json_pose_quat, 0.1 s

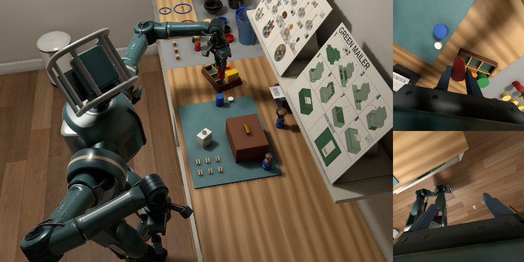R 259 -372 1119, 0 0 -100, 0 -100 0, 110. L 428 534 1007, 9 7 -99, -61 80 0, 32. Base. Camera 430 -1031 2242, -6 68 -73, 100 4 -4
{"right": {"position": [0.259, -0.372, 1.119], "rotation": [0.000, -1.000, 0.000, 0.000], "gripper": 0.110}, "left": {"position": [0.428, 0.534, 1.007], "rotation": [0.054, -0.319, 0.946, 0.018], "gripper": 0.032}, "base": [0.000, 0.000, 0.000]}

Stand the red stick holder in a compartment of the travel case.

{"right": {"position": [0.259, -0.373, 1.119]}, "left": {"position": [0.429, 0.562, 0.976], "rotation": [0.056, -0.364, 0.929, 0.023], "gripper": 0.000}}
